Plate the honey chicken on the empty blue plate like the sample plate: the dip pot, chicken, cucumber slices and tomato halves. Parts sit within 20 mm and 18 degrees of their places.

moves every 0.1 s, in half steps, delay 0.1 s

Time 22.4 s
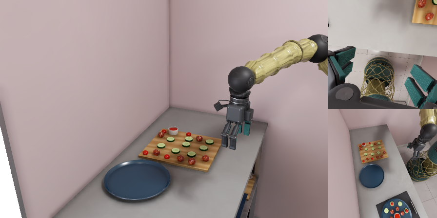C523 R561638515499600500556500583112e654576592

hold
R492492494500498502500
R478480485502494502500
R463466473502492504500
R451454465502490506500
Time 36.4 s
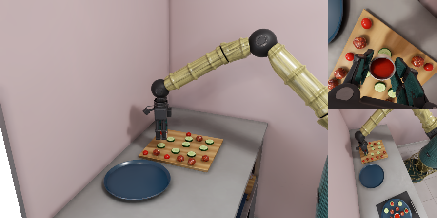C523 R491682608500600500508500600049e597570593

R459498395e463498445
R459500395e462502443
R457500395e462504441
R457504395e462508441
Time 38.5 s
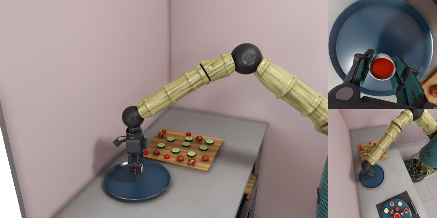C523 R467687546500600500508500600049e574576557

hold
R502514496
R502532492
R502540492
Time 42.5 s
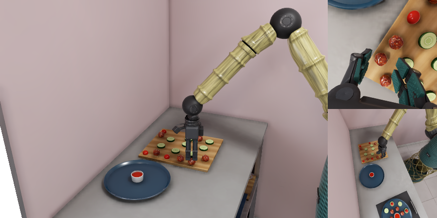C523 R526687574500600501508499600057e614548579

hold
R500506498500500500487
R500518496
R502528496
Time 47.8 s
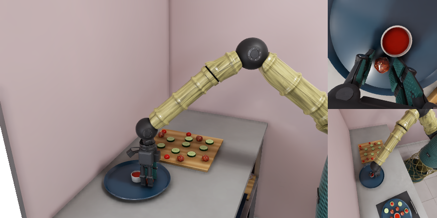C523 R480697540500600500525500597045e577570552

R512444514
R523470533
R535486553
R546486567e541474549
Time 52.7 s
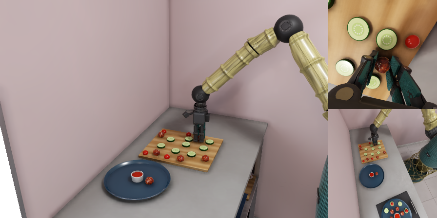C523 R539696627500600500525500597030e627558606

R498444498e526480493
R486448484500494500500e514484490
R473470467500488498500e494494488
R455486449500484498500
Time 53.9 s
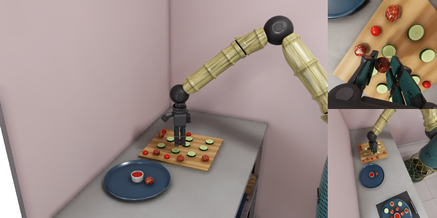C523 R512683594500600500495500600030e610557591

R426502412498480500500
R424504414500480502500
R428506414500480502500
R434506420500482502500
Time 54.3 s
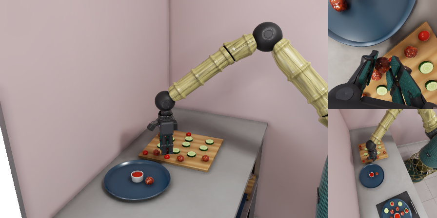C523 R496684575501600500480500598030e597562582

R440508430500482502500
R450510441498480502500e459532479
R457512449498480500500e466532487
R469510463500482500500e474524489
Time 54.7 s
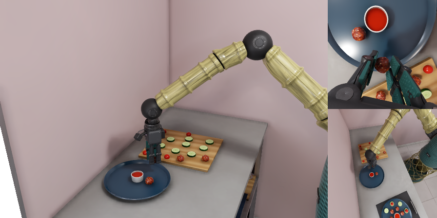C523 R483685559500600500467500594030e587568574

R479510471500486502500
R488504486500492502500
R496502496
hold
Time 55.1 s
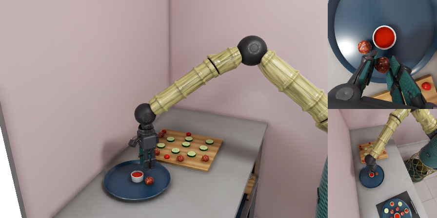C523 R478687553500600500457500590030e582572572

hold
R502516500
R502532502
R502540502
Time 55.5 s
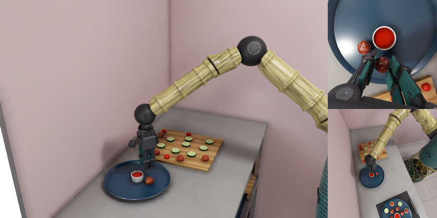C523 R478688553500600500457500590030e582573572

R502534500
R502524498
R500516500
hold
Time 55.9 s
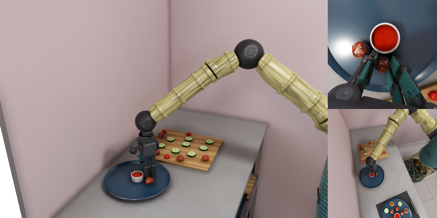C523 R478696553500600500457500590030e579576572

R500502500
hold
hold
R500500500500500500508
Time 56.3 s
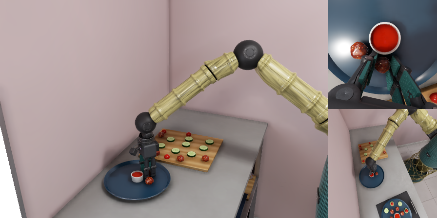C523 R478697553500600500457500590030e579576572

hold
hold
hold
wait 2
R500468500
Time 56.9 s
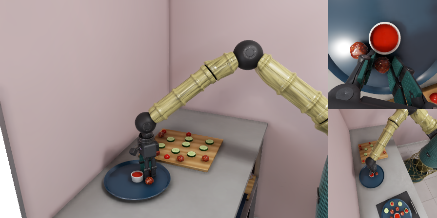C523 R478697553500600500457500590038e579576572

R506440502
R534442511500496500500
R563468524500490500500
R583484536500488500500e565458548
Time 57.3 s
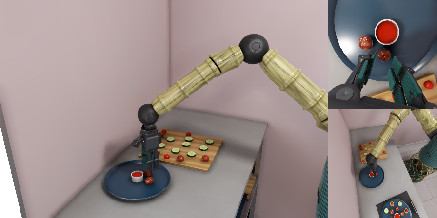C523 R483688555500600500455500589038e584571573

R591486538500486500500
R595488539500486500500
R595492539500486498500
R593496539500486498500
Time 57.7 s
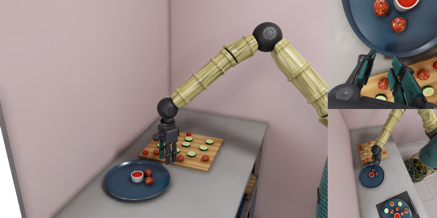C523 R502685563499600500446499584038e599561583

R595498539500484498500
R595500539498484498500
R595502539500486498500e575484550
R593506539500486498500
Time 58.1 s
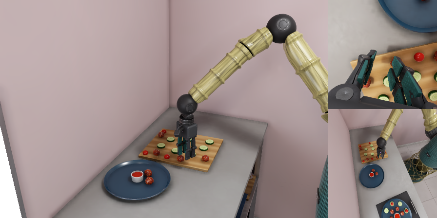C523 R523685572499600500437500578038e614555592

R591508536500486498500
R573510528500488498500
R553510521500490498500
R526508511
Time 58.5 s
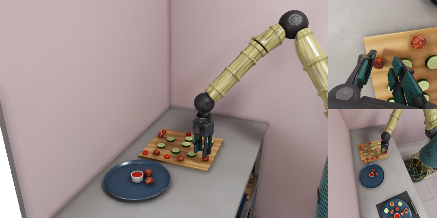C523 R540687579499600500430500571038e629553601

hold
hold
hold
R504512500500500500506
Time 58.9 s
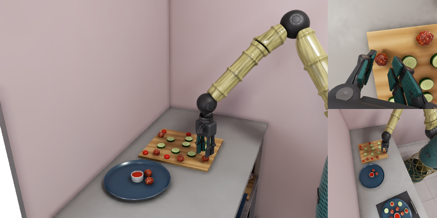C523 R542688580500600500429500570038e631553603

R506526502
R504532502
R502530500
R502522498
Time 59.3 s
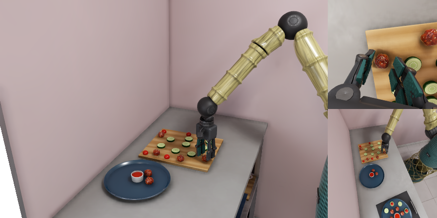C523 R543693581500600500429500570044e629554603

R502512500
R500504500
hold
hold
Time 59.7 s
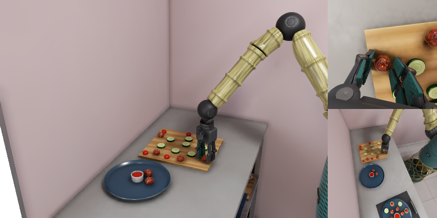C523 R543695581500600500429500570044e627555603

hold
R500498500502500500484
hold
hold
hold
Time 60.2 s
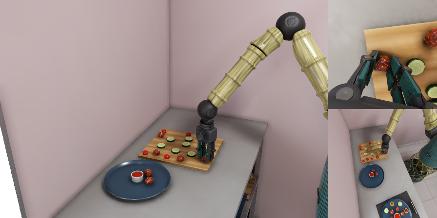C523 R543695581500600501429500570032e627555602

R500484498
R500454498e532490509
R482442488500492500500e524492507
R453458469498480500500e484504496
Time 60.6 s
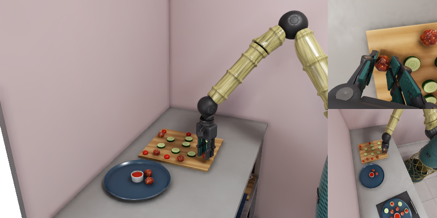C523 R542689580500600501429499570031e630554603

R423478450500472500500e446516485
R408488439500466500500
R406490437500462500500
R408494437500462500500
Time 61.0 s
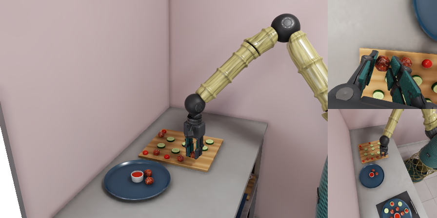C523 R526684570500600500415500552031e622556600

R406498437500462500500
R404498437498464502500
R404500437498464502500
R406502437500462502500e425548470
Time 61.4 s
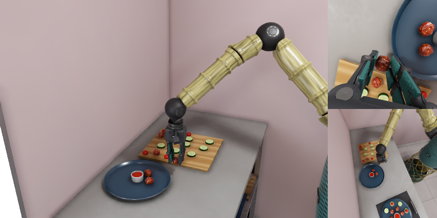C523 R506683556501600500404500527031e605564594

R406504435500462502500
R406506437500462502500
R406508437500462502500
R406510437500462502500
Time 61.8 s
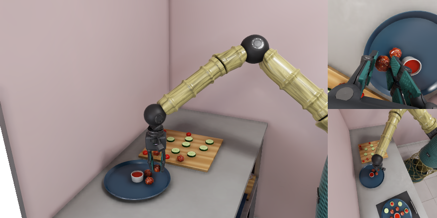C523 R486684543501600500400501499031e588574586

R415514446500466502500
R435516458500470502500
R461512475500478502500
R484504490
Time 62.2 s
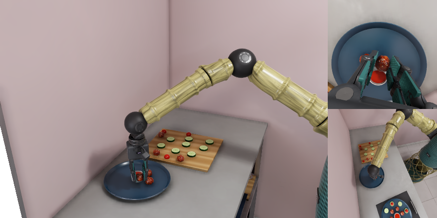C523 R470687532501600500403501475031e575586576

hold
hold
hold
R500500500
R500502500
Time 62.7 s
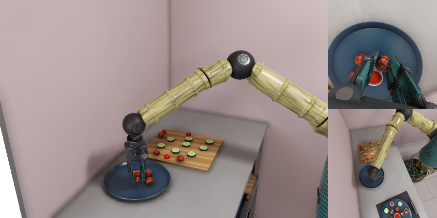C523 R469687531500600500404500473031e573587574

R500516500
R500532502e492522508
R500540502e490526510
R500536500498500500500e492518504
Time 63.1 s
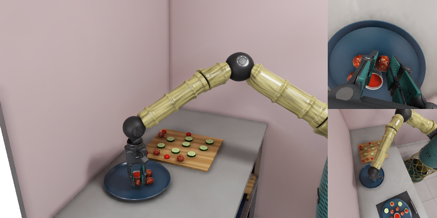C523 R469692531500600501404500473031e572589575

R502524498e494510500
R502514498
R500506500
R500502500
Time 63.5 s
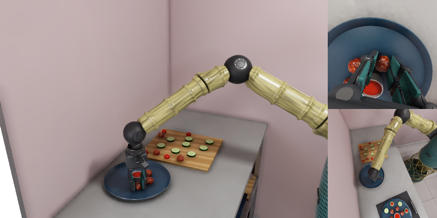C523 R469697531500600500404500473031e571592575

hold
hold
R500502500500500500508
hold
hold
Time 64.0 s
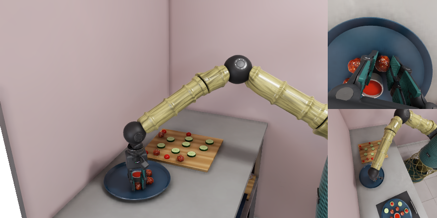C523 R469697531500600500404500473039e571592575

hold
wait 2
R500468500
R504440502
R523442523500504500500
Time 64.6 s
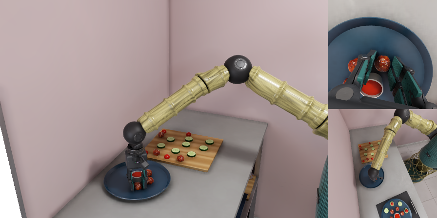C523 R469695531500600500404500473039e572591575

R545468547500510500500
R558484566500514498500e552466557
R564486570500514498500
R568490570500514500500
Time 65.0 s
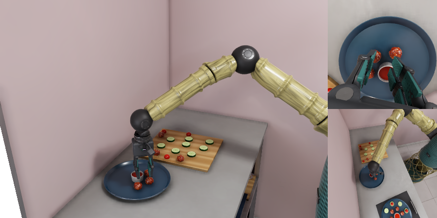C523 R477686540500600500402500479039e580583583

R568494570500514500500
R566496570500514498500
R566496572500514498500e561480554
R568500570500514498500e563484554
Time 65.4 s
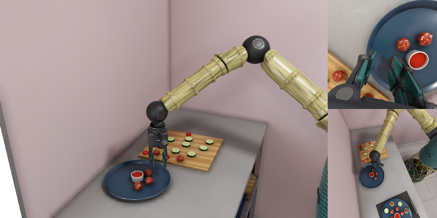C523 R491685555499600500401499490039e593576594

R568502570500514498500e561484550
R566504570502514498500e561484546
R562506566502514500500
R551510555500514500500
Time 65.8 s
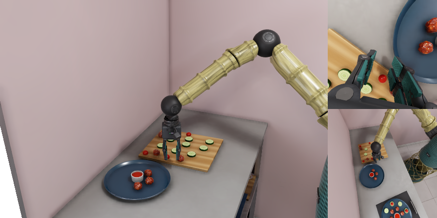C523 R506685571500600500400500500039e607572606

R537512539500510498500
R518508518500506498500
R506502504
hold
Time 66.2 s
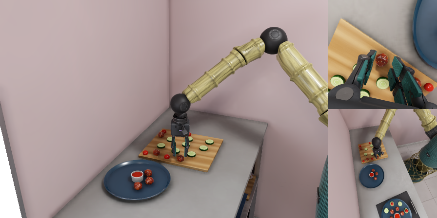C523 R514688580500600500400500508039e614571611

hold
R500514500500500500505
R502528502
R502534500
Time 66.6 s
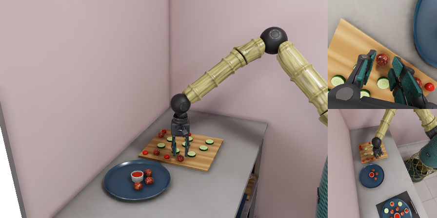C523 R514688580500600500400500508043e614572611

R500528500
R500520500502500500500
R500512500
hold
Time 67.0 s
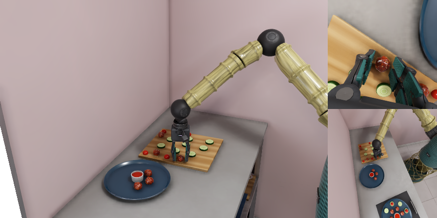C523 R514695580500600500400500508044e612574611

hold
hold
R500500500500500500484
hold
hold
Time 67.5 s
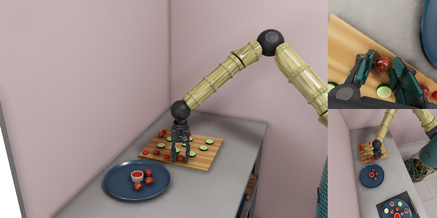C523 R514695580500600500400500508039e611574611

hold
R500482498
R500452498e522488505
R484440492e512488496
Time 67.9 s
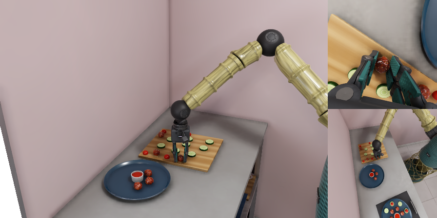C523 R514694580500600500400500508030e612573611

R457456481
R431480468
R419490464
R415492462
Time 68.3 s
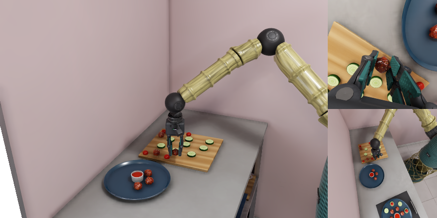C523 R506685576500600500400500508030e608572607

R415494462
R413500462
R413504462
R413506462e433542456
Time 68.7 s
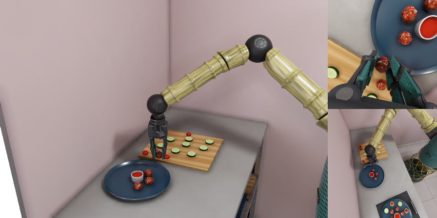C523 R488684569501600500400501508030e594578597

R415508462
R425512468
R443516474
R466512485
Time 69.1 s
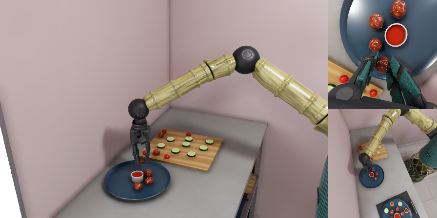C523 R469686560501600500400501508030e577589585

R486506494
hold
hold
hold
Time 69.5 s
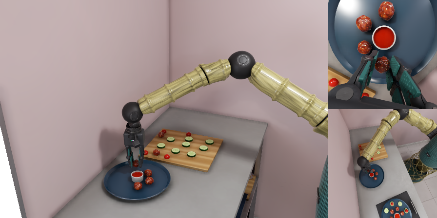C523 R466688558500600500400500508030e576590584

hold
R500514500
R500532500
R500540498
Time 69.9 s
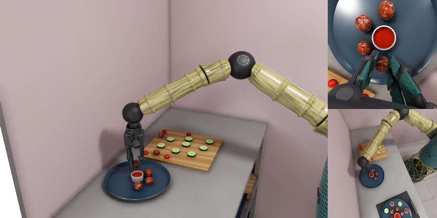C523 R466691558500600500400500508030e575591584

R500536498
R502524498
R502516500
R500506500
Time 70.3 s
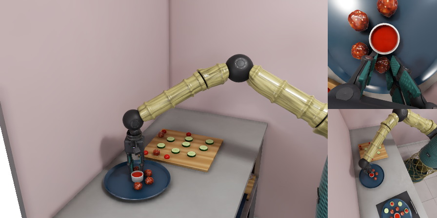C523 R466696558500600500400500508030e574593584

hold
hold
R500500498500498500511
hold
R500500500500500500500
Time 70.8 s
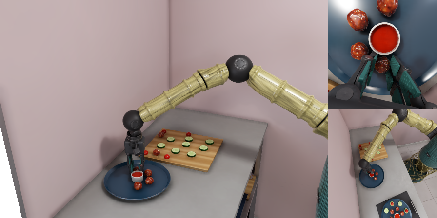C523 R466697558500600500400500508031e574594584

hold
hold
hold
R500468500
R502440504e516476504
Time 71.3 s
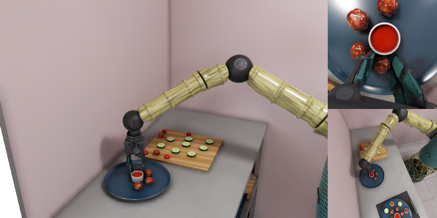C523 R466697558500600500400500508041e574594584

R511442532500508500500e525476521
R524470567500514500500e533482537
R529486593500520500500e537486547
R531490599500522500500e539490549
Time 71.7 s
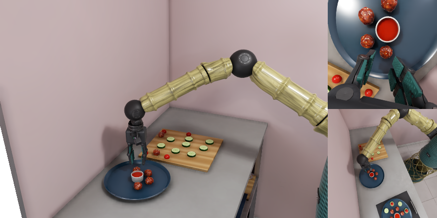C523 R468687565500600500401500513041e579589588

R531488599500522500500e539490547
R533492599500520500500e537494545
R533496601500522500500e537498545
R533496601500522498500e535500543
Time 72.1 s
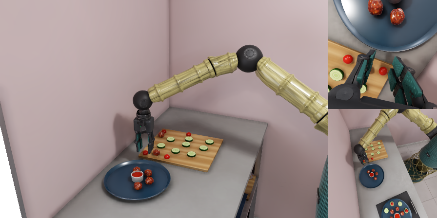C523 R475685590500600500405500530041e590587601

R531496599502522498500e533502541
R531498599502522500500e533504539
R533502599500522500500
R533502601500522500500
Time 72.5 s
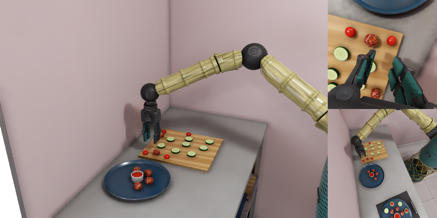C523 R482685611500600500411500546041e597588609

R533506599502520500500
R531508595502520500500
R526510577502520500500
R518510557500516498500
